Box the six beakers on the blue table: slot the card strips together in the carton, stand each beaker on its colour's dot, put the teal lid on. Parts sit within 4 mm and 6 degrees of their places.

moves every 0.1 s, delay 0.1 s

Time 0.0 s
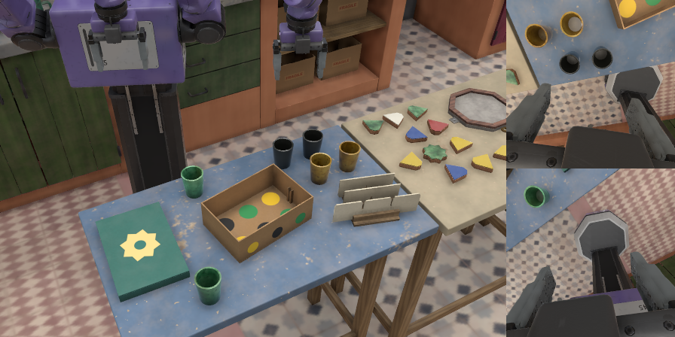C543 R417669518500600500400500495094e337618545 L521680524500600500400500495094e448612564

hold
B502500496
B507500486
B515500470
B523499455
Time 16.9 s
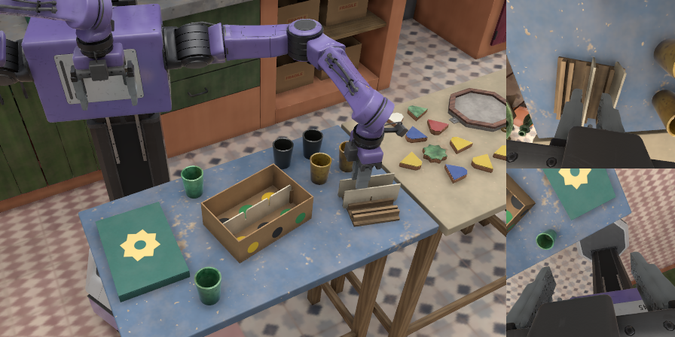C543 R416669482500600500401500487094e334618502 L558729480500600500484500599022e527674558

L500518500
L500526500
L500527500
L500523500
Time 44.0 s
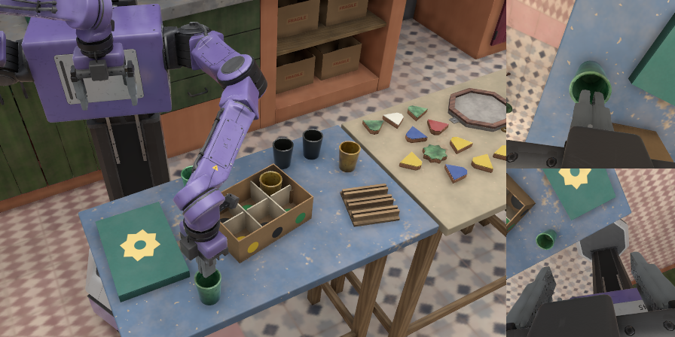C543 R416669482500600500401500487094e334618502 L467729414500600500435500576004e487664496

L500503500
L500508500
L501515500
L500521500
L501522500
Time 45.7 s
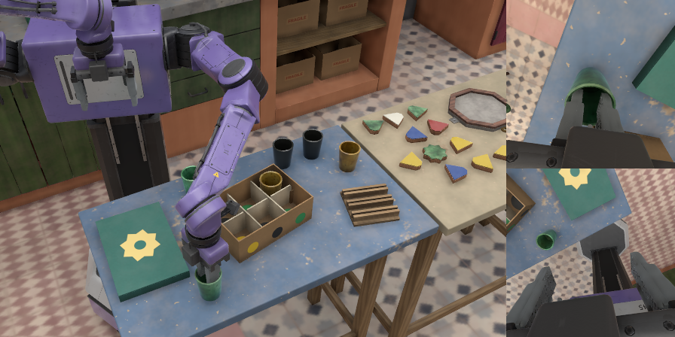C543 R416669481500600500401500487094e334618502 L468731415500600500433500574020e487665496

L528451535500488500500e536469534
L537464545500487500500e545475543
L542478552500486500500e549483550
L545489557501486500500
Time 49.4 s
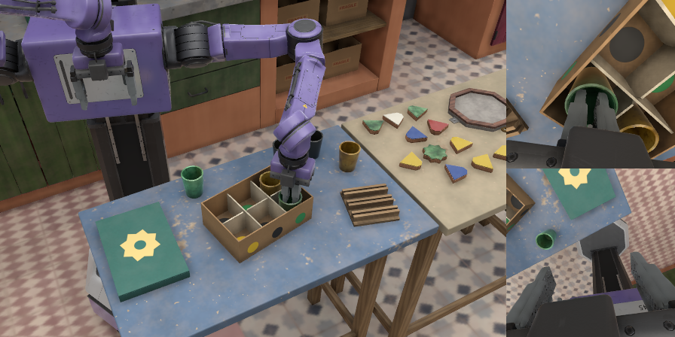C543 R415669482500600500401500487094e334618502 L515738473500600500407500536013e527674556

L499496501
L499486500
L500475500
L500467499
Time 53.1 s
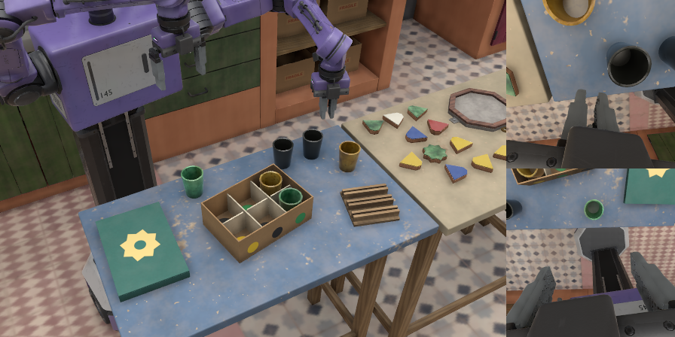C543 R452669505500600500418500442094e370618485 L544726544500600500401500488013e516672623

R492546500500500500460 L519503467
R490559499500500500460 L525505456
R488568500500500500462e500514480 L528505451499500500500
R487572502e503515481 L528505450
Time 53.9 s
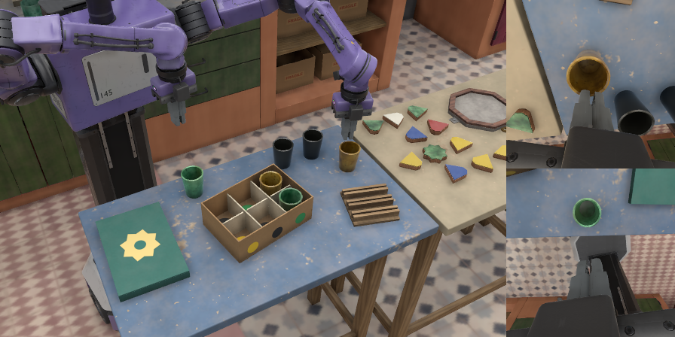C543 R446703506500600500418500442005e371625476 L557728522500600500401500488005e521660597

R489558503e514516490
R491545502e511513493 L501500498
R495527502
R497514501
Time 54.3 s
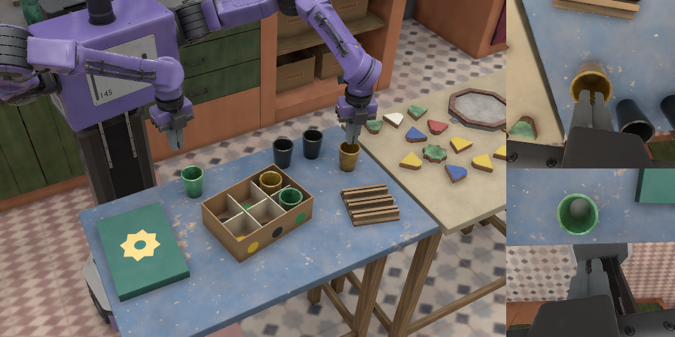C543 R443723506500600500418500442005e376630472 L558729519500600500401500488005e521659593

hold
hold
hold
L500503500
L500507500
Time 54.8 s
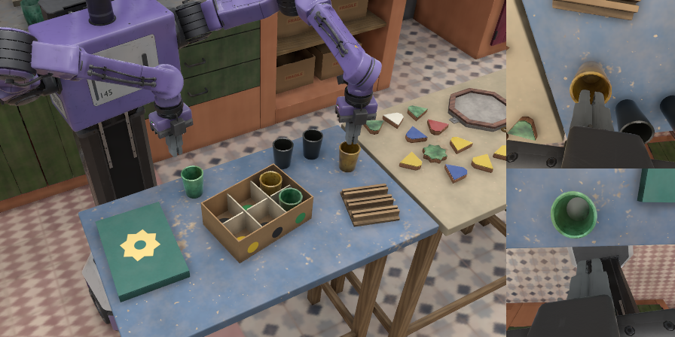C543 R442726507500600500418500442005e377631472 L558728519500600500401500488005e521659593

L500515500
L500521499
L500522500
L500519500
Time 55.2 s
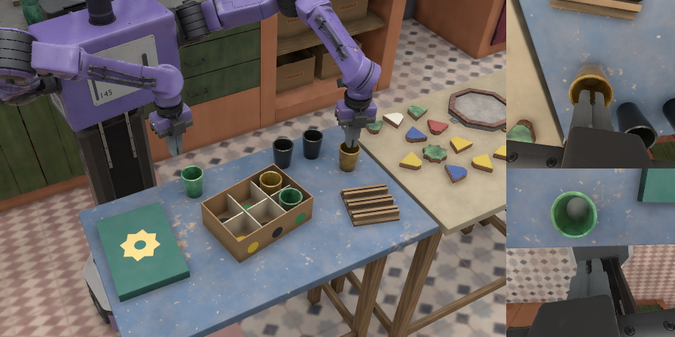C543 R442726507500600500418500442005e377631472 L558731519500600500401500488005e521660593

L500512500
L499507500500500500518
L499504500
hold
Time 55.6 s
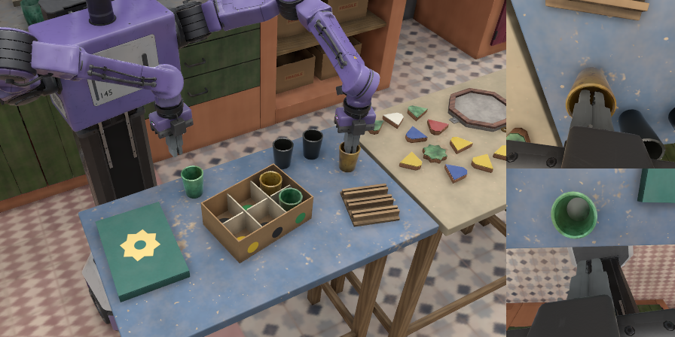C543 R442726507500600500418500442005e377631472 L558737519500600500401500488005e522662592

hold
L500500500
L500493500
L498482498500499500500e499497503
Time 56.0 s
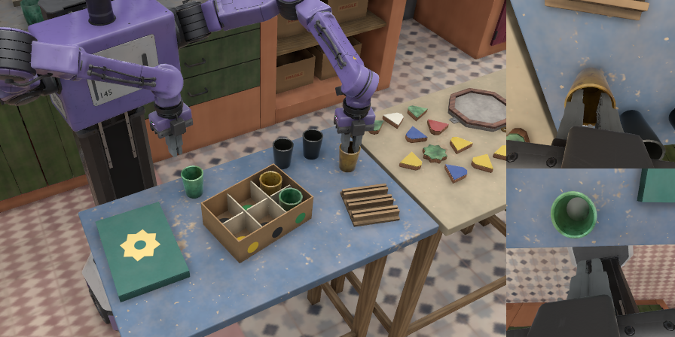C543 R442726507500600500418500442005e377631472 L558737519500600500401500488020e522662592

L492466492500497500500
L484454485500494500500
L473452475500492500500
L463457466500490500500
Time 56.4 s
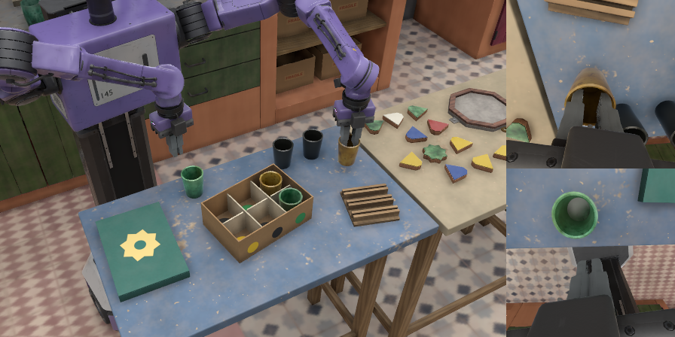C543 R443726507500600500418500442005e377632472 L556728516500600500401500485020e521659592

R499500499 L455467458500490500500e491477474
L451476454500489500500e490480468
L449484452500490500500e489483464
L448489451500490500500e487485461
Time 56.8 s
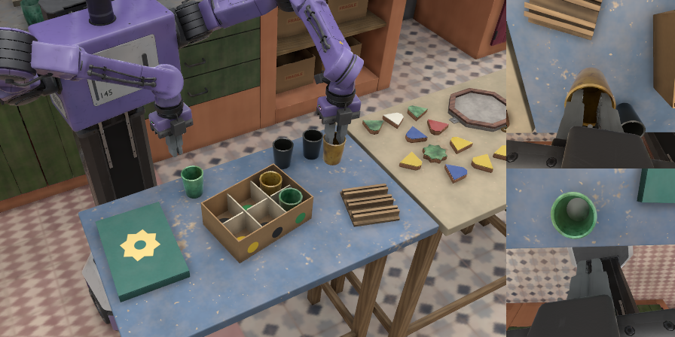C543 R442726506500600500418500442005e377631472 L542717504500600500404500474020e518652585

L447493450500490500500
L446496450500489500500
L446498450500489500500
L446499450500489500500e477493454
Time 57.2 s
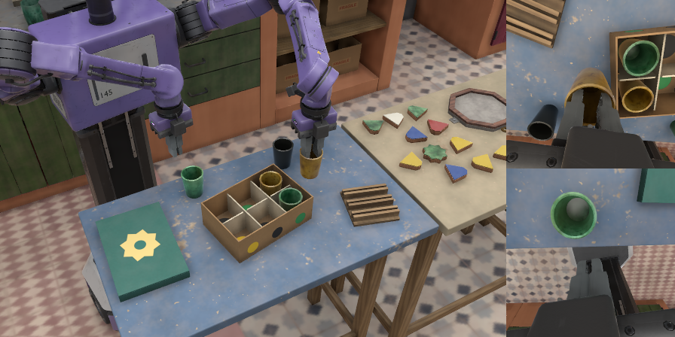C543 R442726506500600500418500442005e377631472 L526715488500600500407500463020e513647572

L446499450499490500500e475497454
L447499450499490500500e473500454
L447499450499490500500
L447499451500490500500
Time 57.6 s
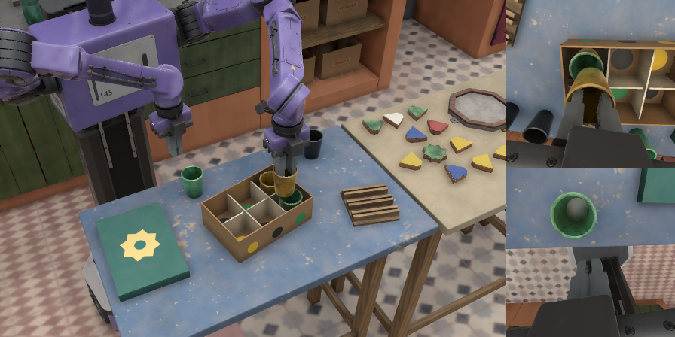C543 R442726506500600500418500442005e377631472 L509715473500600500412500453020e506645557

L448499451500491500500
L450499453499492500500
L457499461499494500500e467513464
L467499470
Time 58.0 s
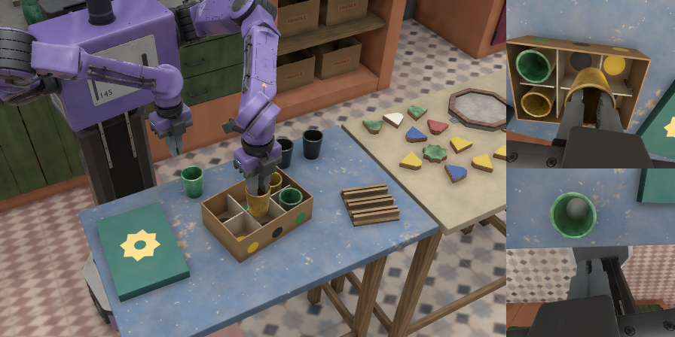C543 R442726506500600500418500442005e377631472 L493715458500600500417500444020e494647542

L479499481
L488499489
hold
hold
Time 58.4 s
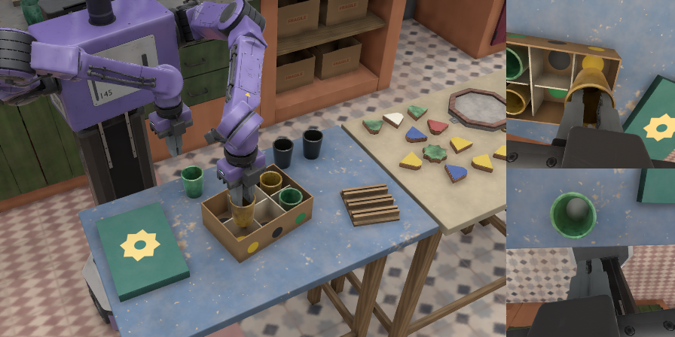C543 R442726506500600500418500442005e377631472 L486715451500600500418500442020e487650535

hold
hold
L501503500
L501508499
L501521500
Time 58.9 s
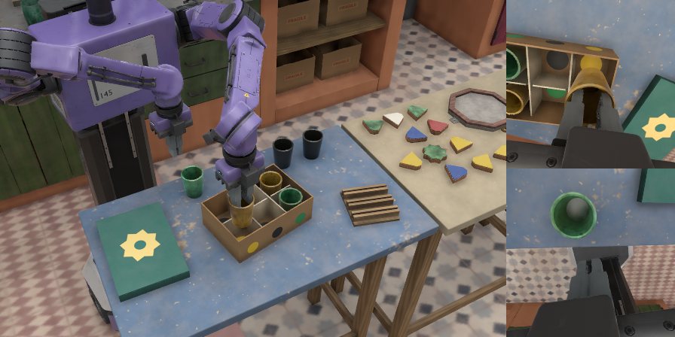C543 R442726506500600500418500442005e377631472 L485715451500600500418500442020e486651535

L500534500
L500545501
L500548500
L500541500
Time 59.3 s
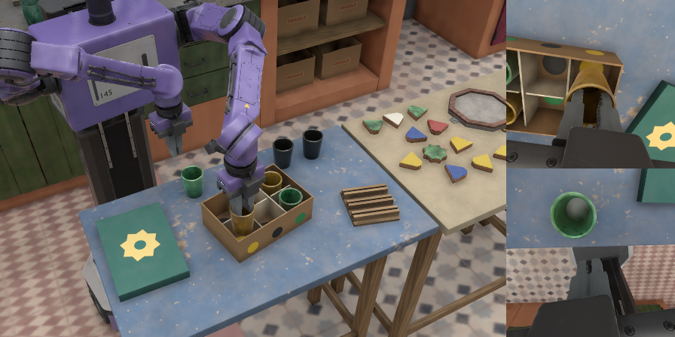C543 R442726506500600500418500442005e377631472 L486722451500600500418500442020e487654534

L500531500e503516496
L499521500
L499515501
hold
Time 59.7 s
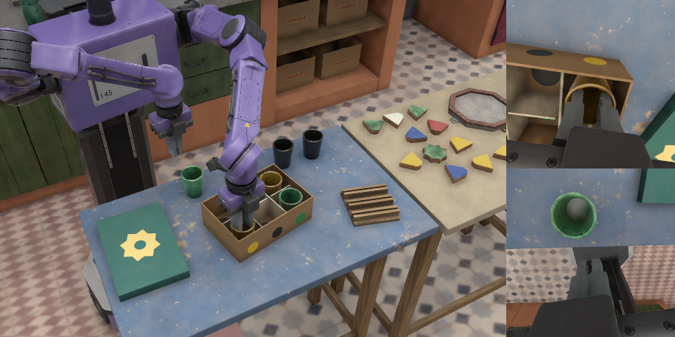C543 R442726506500600500418500442005e377632472 L486735451500600500418500442020e487659532

hold
L500506500501500500493
hold
hold
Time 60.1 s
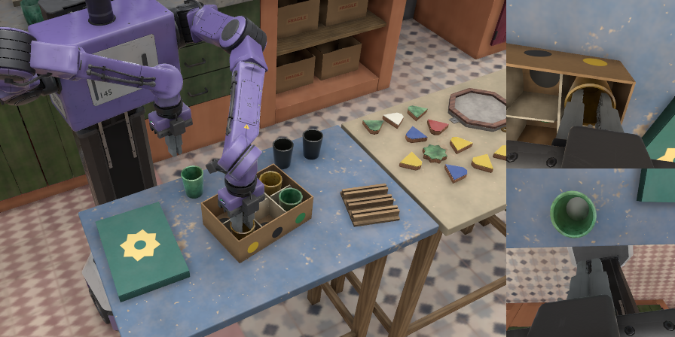C543 R442726507500600500418500442005e377632472 L486736451501600499418500442020e488659532

L500501500
L499497501
L499487501
L500477501
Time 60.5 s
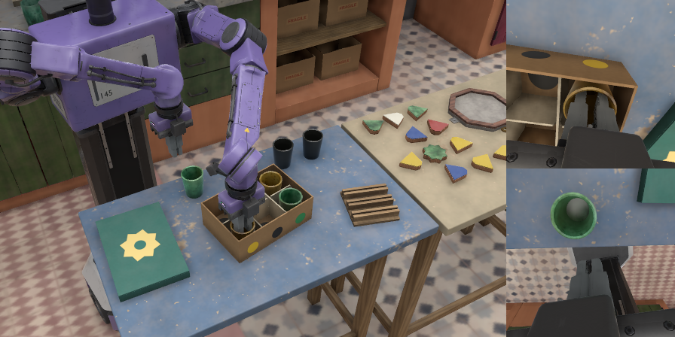C543 R442726506500600500418500442005e377632472 L486738451500600500418501442013e487660531

L502471502
R502500499 L504471507500500500495
R510502491 L511477519
R519505481 L520483533e526475531
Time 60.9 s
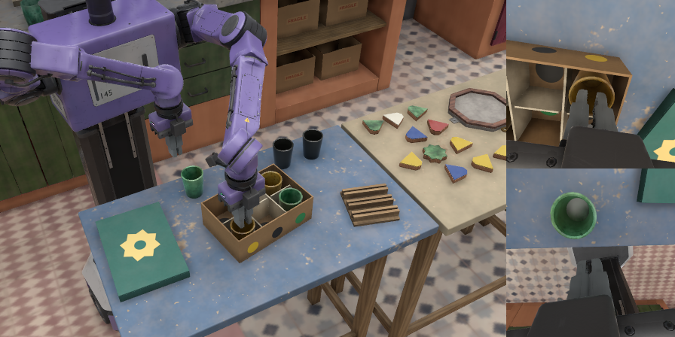C543 R442726506500600500418500442005e377632472 L486730451500600500418500442006e488656533

R527507473 L528489547e536474543
R530508471 L533494556500500501500e540476551
R524506477 L536497561e538479556
R515504485 L536499564e535483558
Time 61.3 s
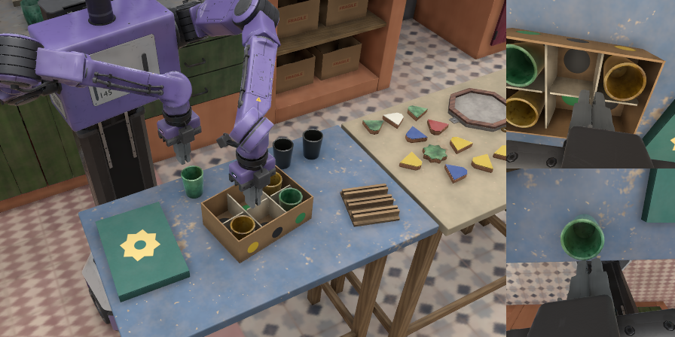C543 R449728499500600500418500442005e380634471 L493726463501600500418500442006e497648544

L536501564e531488559
R502500497 L535502564e528492560
L536503564e525497560
L537504564e522501561
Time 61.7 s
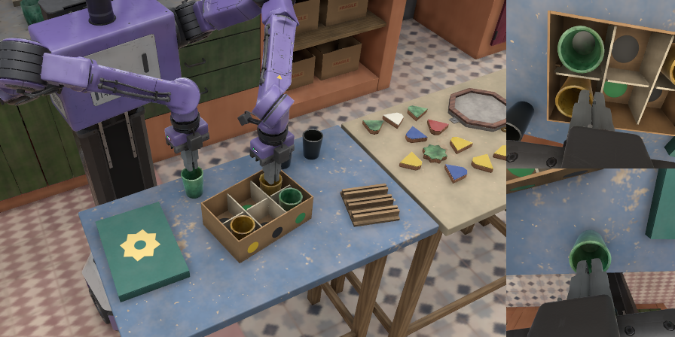C543 R453729496500600500418500442005e382636470 L505726483500600499418500442006e507643562

L537504564e519505562
L537504564e516509563
L536504564e513513564
L537504564e510517564
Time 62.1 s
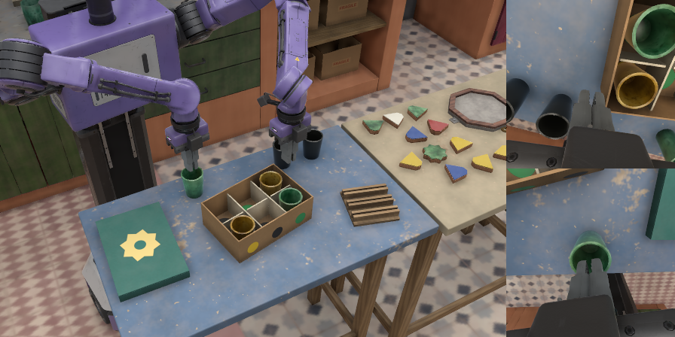C543 R453729496500600500418500442005e382636470 L516727502500600499418499442006e514644582

L536504562e507521563
L534504560e504526559
L529504550
L522503539
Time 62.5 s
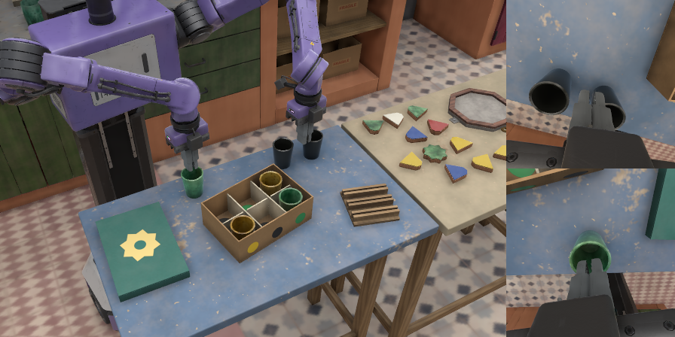C543 R453729496500600500418500442005e382636470 L528728521500600499418499442006e517650602

L515502526
L509501516
hold
hold
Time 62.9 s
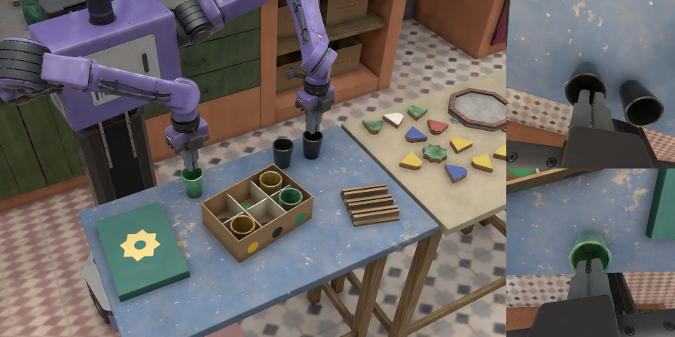C543 R453729496500600500418500442005e382636470 L534728532500600499418499442006e517656612

hold
hold
hold
L500503500
L501508500
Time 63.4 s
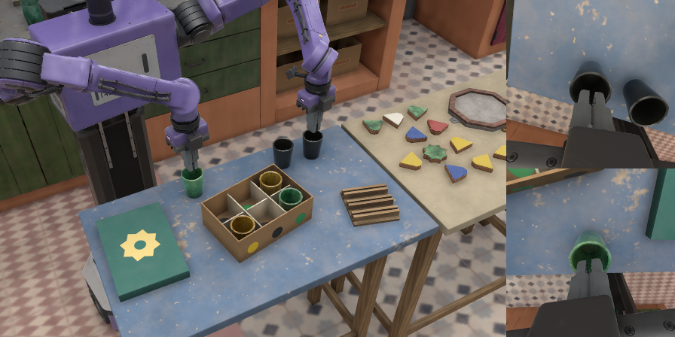C543 R453729496500600500418500442005e382636470 L534729532500600500418500442006e517656613

L501515500
L500521500
L500522500
L500519500
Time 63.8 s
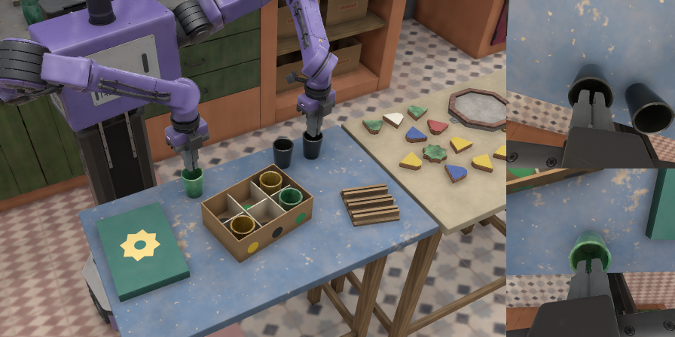C543 R453729496500600500418500442005e382636470 L534733532500600500418500442006e517657612

L500513500
L500507500500500500517
hold
L499502500
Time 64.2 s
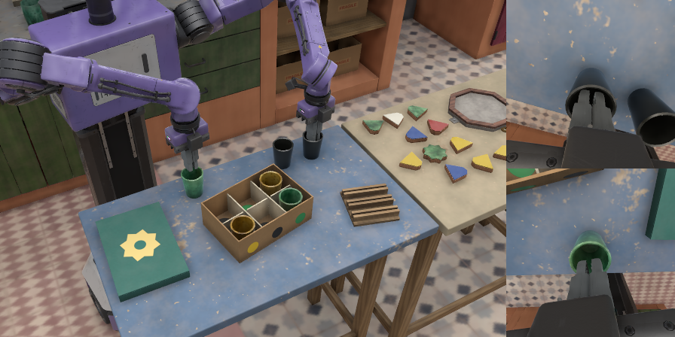C543 R453729496500600500418500442005e382636470 L535737532500600500418500442006e518658611

hold
hold
hold
L500498500
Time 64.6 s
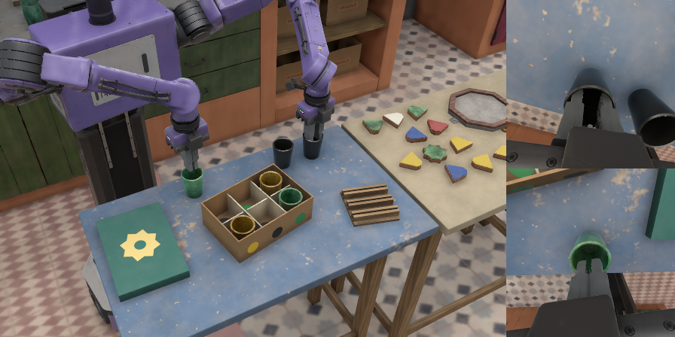C543 R453729496500600500418500442005e382636470 L534738532500600500418500442021e518658611

L500490500
L499479499
L497461493e496490502
L493449485
L486446471
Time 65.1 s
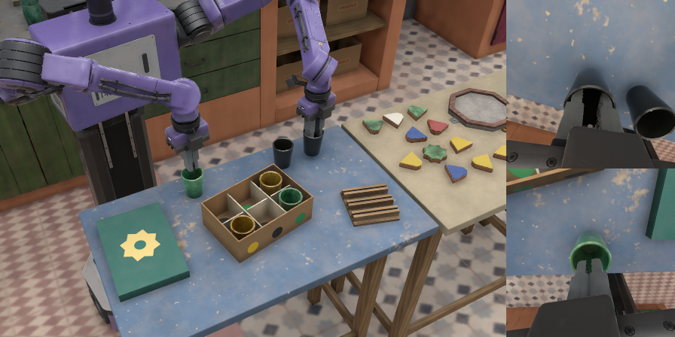C543 R453729496500600500418500442005e382636470 L534733532500600500418500442021e517657611

L480452458
L474466446
L470479438e492470441
L468489433e491478436
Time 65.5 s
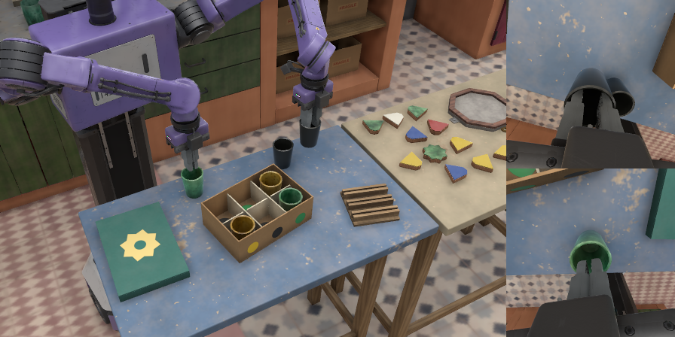C543 R453729496500600500418500442005e382636470 L529718522500600500418500442020e515646602

R500500500 L466496431499500500500e490485434
L466499431e486490433
L466500431e483495433
L467500431e480500434
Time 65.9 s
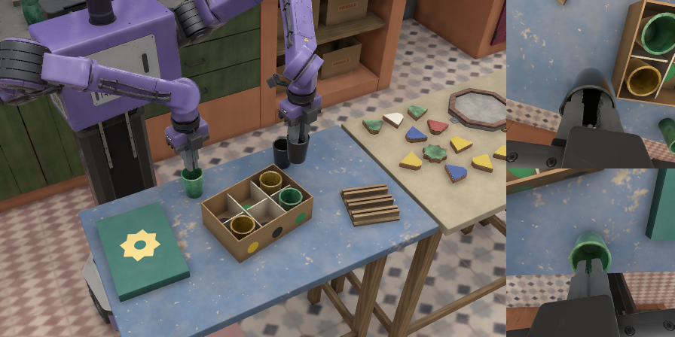C543 R453729496500600500418500442005e382636470 L519715501500600501418500442020e512640582

L467499431e477505434
L467500432e474510436
L468500435e471514439
L473500444e473515449
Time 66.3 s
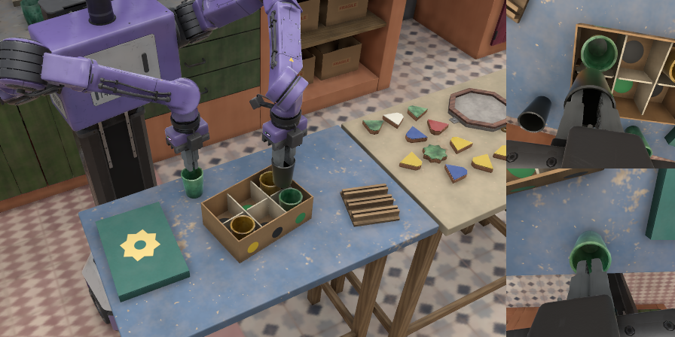C543 R453729496500600500418500442005e382636470 L509715479500600501418500442020e505641561

L478499456e477514460
L487499471
L493499483
hold
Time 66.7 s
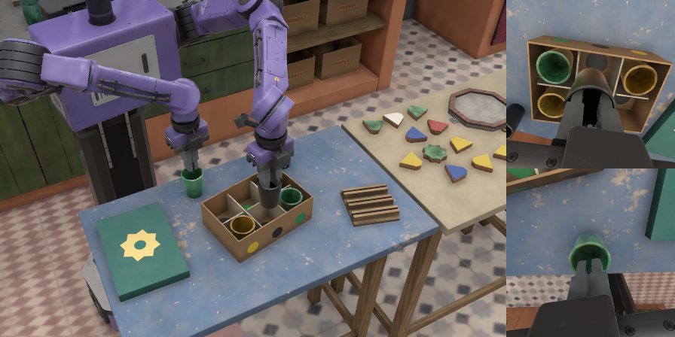C543 R453729495500600500418500442005e382636470 L501715464500600500418500442020e497645546

hold
hold
L500499500
hold
hold
